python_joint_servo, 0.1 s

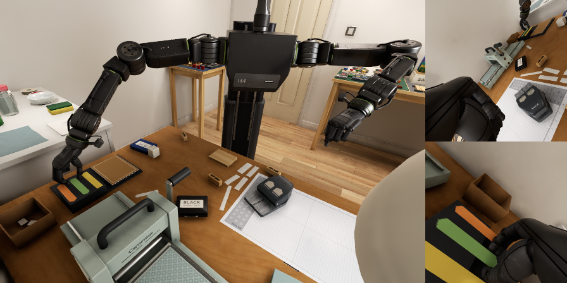R joints 86 73 -125 62 75 -25 51, 492 -647 38, 0 0 -100, 77 -64 0, 24, tips 12 21 105, 20 57 106, 6 58 105, -8 34 55, -18 33 50. L joints 107 67 -117 118 105 -30 -19, 477 168 203, 10 -16 -98, -50 84 -19, 0, tips 18 -37 67, 14 -40 105, 5 -37 63, -9 -34 55, -19 -32 50. Torso joints 687. Base. Camera 999 -198 520, -85 2 -53, 0 100 4
right.servo_j([1.495, 1.279, -2.174, 1.086, 1.306, -0.434, 0.882])
right.gripper.move(0.024)
right.move_thumb(0.012, 0.021, 0.105)
right.move_index(0.020, 0.057, 0.106)
right.move_middle(0.006, 0.058, 0.105)
right.move_ring(-0.008, 0.034, 0.055)
right.move_little(-0.018, 0.033, 0.050)
left.servo_j([1.859, 1.165, -2.043, 2.055, 1.831, -0.517, -0.339])
left.gripper.move(0.000)
left.move_thumb(0.018, -0.037, 0.067)
left.move_index(0.014, -0.040, 0.105)
left.move_middle(0.005, -0.037, 0.063)
left.move_ring(-0.009, -0.034, 0.055)
left.move_little(-0.019, -0.032, 0.050)
torso.move(0.687)
base.move(0.000, 0.000, 0.000)

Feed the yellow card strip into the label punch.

right.servo_j([1.525, 1.303, -2.166, 1.117, 1.286, -0.465, 0.879])
right.move_middle(0.006, 0.057, 0.105)
left.move_thumb(0.018, -0.037, 0.068)
left.move_little(-0.019, -0.032, 0.051)
